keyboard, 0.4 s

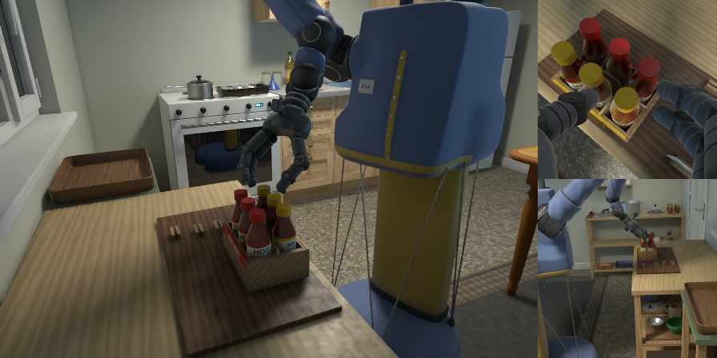R -14 272 732, -38 75 -55, -83 -1 56, 62, tips 0 -44 177, 15 41 179, -15 41 178. Base. Camera 443, -1 35 94, 100 3 0

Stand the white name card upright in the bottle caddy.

> a11 r22 w35 i5 e10 l8 z13
